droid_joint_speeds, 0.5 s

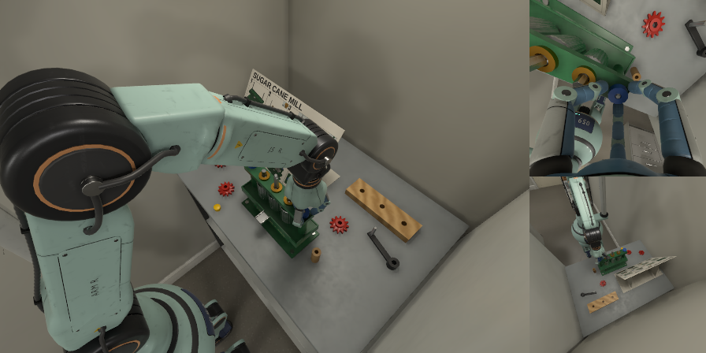R joints 4 16 111 1 48 88, 439 -30 1042, 0 0 -100, -5 -100 0, 34, tips 0 -24 146, 20 14 146, -21 13 147. Torso joints 311. Base. Camera 193 -245 1659, 32 48 -82, 77 -63 -7

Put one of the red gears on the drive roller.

[0.01, -0.03, -0.08, 0.00, 0.10, -0.01, 0.57, 0.000, -0.028, 0.001, 0.026, 0.011, 0.001, -0.026, 0.012, 0.000, 0.000, 0.000, 0.000, 0.000]
